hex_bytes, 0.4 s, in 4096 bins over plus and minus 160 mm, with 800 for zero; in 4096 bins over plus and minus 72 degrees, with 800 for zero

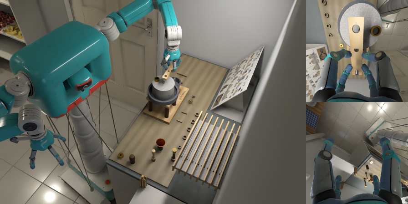R -384 907 525, 0 100 0, 61 0 79, 126, tips 0 -73 123, 72 0 123, 0 72 123, -72 0 123. L 104 977 1083, 0 100 0, -94 0 -33, 34, tips 0 23 122, 25 0 122, 0 -24 122, -24 0 122. Base. Camera 1279, 1 76 65, 100 -1 0

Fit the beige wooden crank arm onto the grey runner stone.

8048007FF8008008000008008008008008008008008008008008008007A18188837FE7FE819D8B8008008008008008008008008007F680080F800800800
